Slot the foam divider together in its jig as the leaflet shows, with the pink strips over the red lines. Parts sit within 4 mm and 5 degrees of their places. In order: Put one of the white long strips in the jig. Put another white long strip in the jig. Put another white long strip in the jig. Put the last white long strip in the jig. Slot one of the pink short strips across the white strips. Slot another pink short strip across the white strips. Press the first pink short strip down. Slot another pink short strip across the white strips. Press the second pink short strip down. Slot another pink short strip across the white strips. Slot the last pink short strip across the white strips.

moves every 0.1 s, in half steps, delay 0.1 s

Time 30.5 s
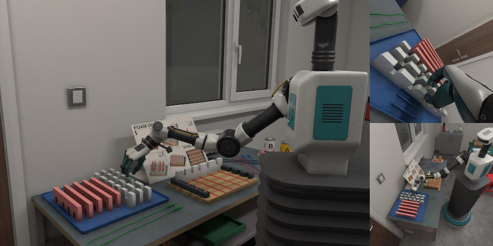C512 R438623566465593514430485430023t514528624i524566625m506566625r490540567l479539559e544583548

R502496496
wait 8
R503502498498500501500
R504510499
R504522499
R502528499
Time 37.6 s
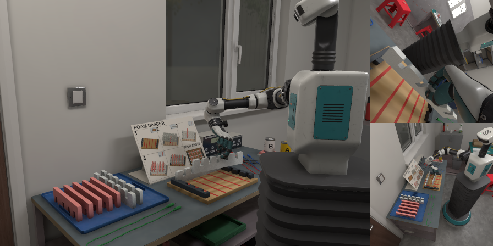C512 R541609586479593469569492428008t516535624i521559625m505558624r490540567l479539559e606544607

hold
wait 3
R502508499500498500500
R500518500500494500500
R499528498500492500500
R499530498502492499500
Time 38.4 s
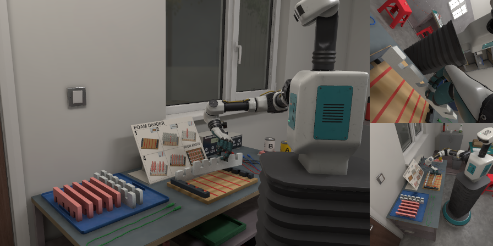C512 R541612586480593468571492431008t516535624i521559625m505558624r490540567l479539559e606552605

R502530499502494499500
R502526499502494499500
R502526499500496500500
R502526499498498501500
R503520501
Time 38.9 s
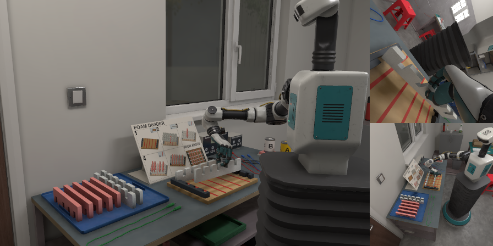C512 R541620586481593467574492434008t516535624i521559625m505558624r490540567l479539559e605563601

R503512501
R503504501
R503504501502500499500
R502506499503500498500
R499508498
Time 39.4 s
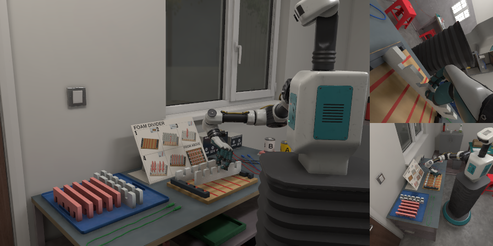C512 R542622587482593468574492434008t516535624i521559625m505558624r490540567l479539559e605565600

R498510497505500497500
R498514497504500495500
R498516494506500494500
R498514494
R498508497503500498500
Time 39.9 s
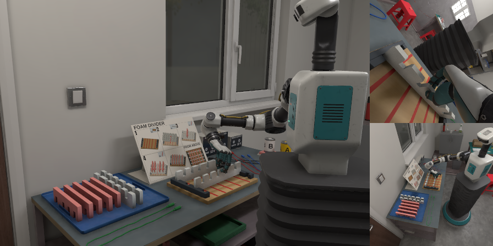C512 R541626586485594471574491433008t516535624i521559625m505558624r490540567l479539559e603571596

R499502498502500499500
hold
R501498497
hold
Rt499490500i500507500m500508499
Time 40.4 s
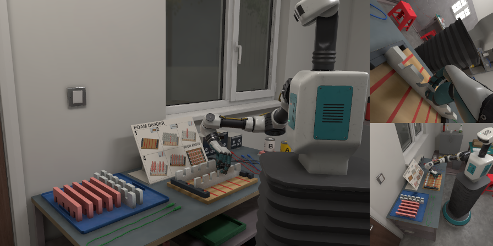C512 R541627586485595471574491433008t516535624i521559625m505558624r490540567l479539559e603572596

Rt498485499i499507500m501508499
Rt498483499i499507500m501508499
Rt499494500i500505500m500506501
Rt500503501i501501500m499502502
Rt501507501m499499502
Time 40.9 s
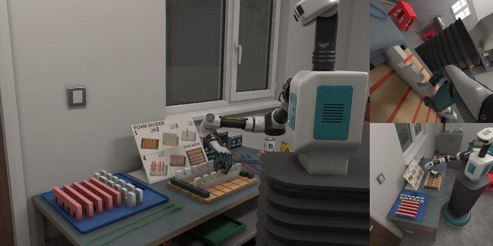C512 R541627586485595471574491433032t514520624i520567625m505568624r490540567l479539559e603572596

Rm499498501
Rt500503500i500499500
Rt500502500
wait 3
R499474498t501500500i503500500m502500500
R492452496500504500500
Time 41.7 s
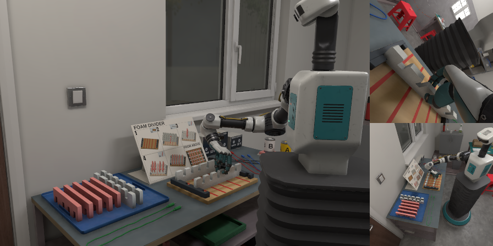C512 R541627586485595471574491433023t515528624i521566625m504567625r490540567l479539559e603572596

R463442491498516501500i502500500
R431448483496530501500
R409460478493540500500
R403468476494542502500
R403478476492542503500
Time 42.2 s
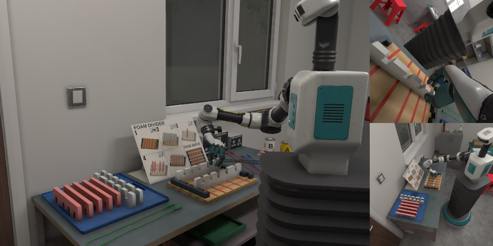C512 R530616584481594472562490422023t515528624i524566625m506567625r490540567l479539559e597571597

R403480476493544504500
R404486474495544503500
R401488474496544505500
R400490472496542505500
R400492475496544505500
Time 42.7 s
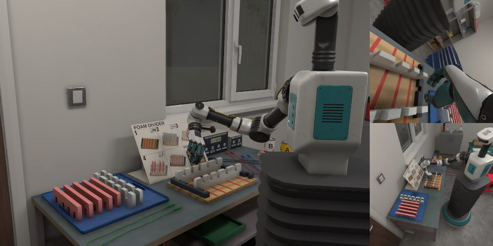C512 R506612578470592476531486406023t515528624i524566625m506567625r490540567l479539559e584579589

R400496472496544505500
R399498473496544505500
R400500472497544507500
R398502472497544507500
R399504471498544508500
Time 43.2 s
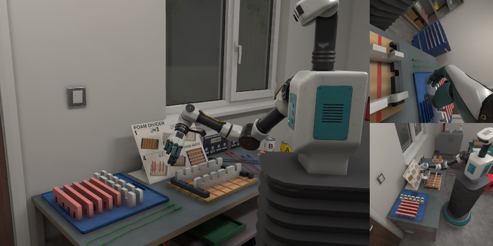C512 R479612572459590486493482402023t515528624i524566625m506567625r490540567l479539559e569586576

R396506470498544508500
R399508471500544507500
R398512469500544507500
R398516469501544509500
R398520469501544509500
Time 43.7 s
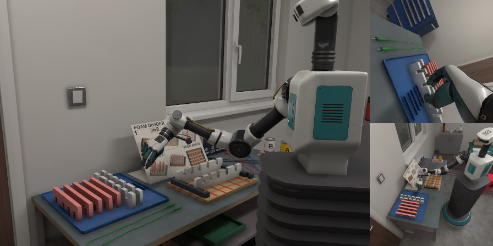C512 R453614565452588500460478411023t515528624i524566625m506567625r490540567l479539559e555588559

R402524471503542508500
R413528473502538506500
R436532480503526505500
R462530486503518505500
R485518495
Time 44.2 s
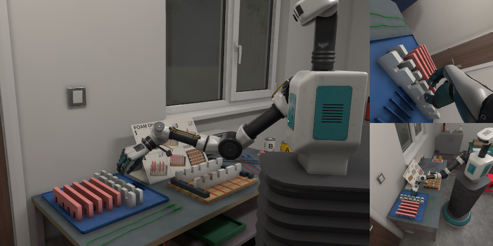C512 R433620560451586513438476425023t515528624i524566625m506567625r490540567l479539559e545585546

hold
R503498501
hold
hold
R501498497
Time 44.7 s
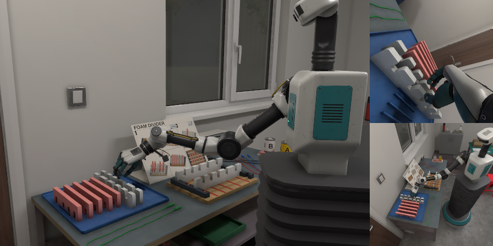C512 R431623560450585516436476427023t515528624i524566625m506567625r490540567l479539559e544584544

hold
hold
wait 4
R504496499
hold
hold
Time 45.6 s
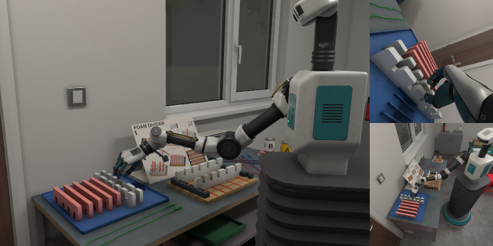C512 R431623560450585516436476427023t515528624i524566625m506567625r490540567l479539559e544585544

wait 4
R502504499
R502512499498500501500
R502524499
R502528499
R504528499
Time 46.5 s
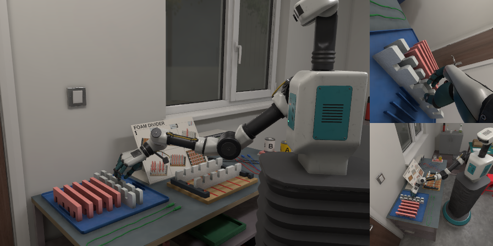C512 R431626560450585515436475427023t515528624i524566625m506567625r490540567l479539559e544584545

R507520500
R507510500
R504502499
hold
hold
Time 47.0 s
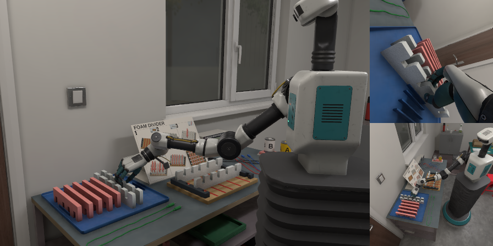C512 R432631560449585515436475427023t515528624i524566625m506567625r490540567l479539559e544585545

Rt500506500i497493500m498493500
hold
hold
Rt500503500
Rt500505500i500497500m500498500
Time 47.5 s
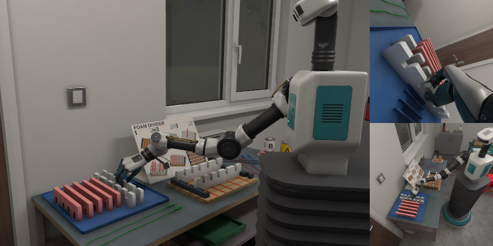C512 R432631560450585515436475427014t515532625i521560626m504561625r490540567l479539559e544584545

Rt500507499m500497500
Rt501508498i500496499m500496499
Rt501509497i500495498
Rt501509497m500496498
Rt501509497i500496498m500496498
